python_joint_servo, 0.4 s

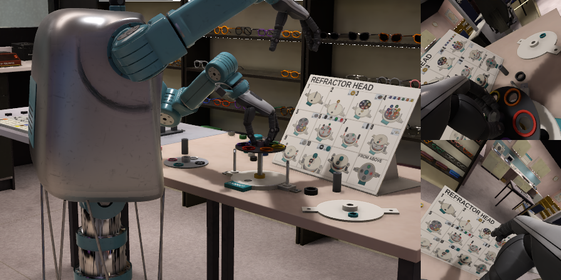R joints 128 9 -97 83 86 -81 74, 526 13 1230, 0 0 -100, 100 0 0, 96, tips 15 -12 123, 21 106 124, 4 106 125. L joints 48 18 -53 120 24 -97 42, 443 28 978, 1 0 -100, -92 38 -1, 18, tips 15 -30 124, 24 -63 126, 6 -63 125. Torso joints 342. Base. Camera -248 -1535 1340, 32 92 -21, 94 -33 0
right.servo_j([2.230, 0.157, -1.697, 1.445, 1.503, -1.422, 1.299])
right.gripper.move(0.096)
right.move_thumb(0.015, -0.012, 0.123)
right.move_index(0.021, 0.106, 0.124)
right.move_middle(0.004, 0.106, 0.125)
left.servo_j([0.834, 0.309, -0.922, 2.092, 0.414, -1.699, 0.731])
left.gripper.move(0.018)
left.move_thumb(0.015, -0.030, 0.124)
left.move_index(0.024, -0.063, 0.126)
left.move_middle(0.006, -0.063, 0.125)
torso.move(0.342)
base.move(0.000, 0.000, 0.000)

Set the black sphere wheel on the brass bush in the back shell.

left.servo_j([0.818, 0.315, -0.936, 2.085, 0.393, -1.677, 0.730])
left.gripper.move(0.004)
left.move_thumb(0.017, -0.051, 0.118)
left.move_index(0.022, -0.051, 0.122)
left.move_middle(0.006, -0.054, 0.121)
